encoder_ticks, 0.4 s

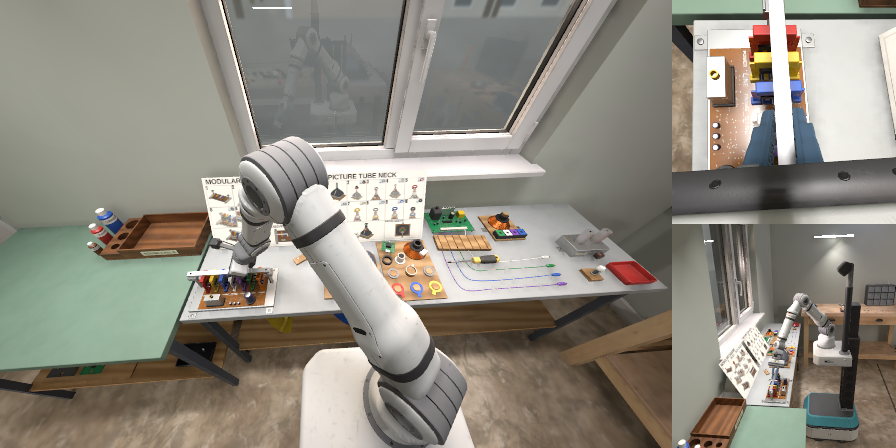R joints -45 41 110 93 20 -137, 441 482 104, 10 58 -81, 99 2 14, 15. Torso joints 479. Base. Camera 4 146 771, 69 -4 -72, -5 -100 0
1541,2510,3301,3110,2274,491,15,479,0,0,2048

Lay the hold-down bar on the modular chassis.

1546,2507,3310,3111,2273,482,0,479,0,0,2048
